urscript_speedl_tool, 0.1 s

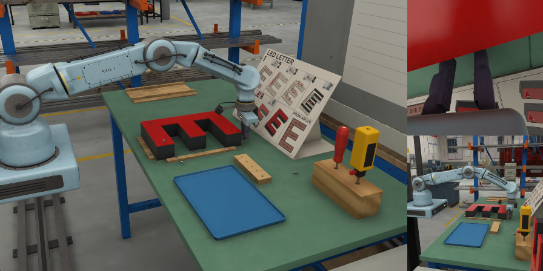R 149 593 1302, 0 100 0, -23 0 97, 22. Base. Camera 622, 0 42 91, 100 -1 0

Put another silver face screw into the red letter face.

speedl(in_tool([0.000, 0.003, 0.023, 0.00, 0.02, -0.05]), a=5)
rq_move(178)
set_base([0.000, 0.000, 0.00])
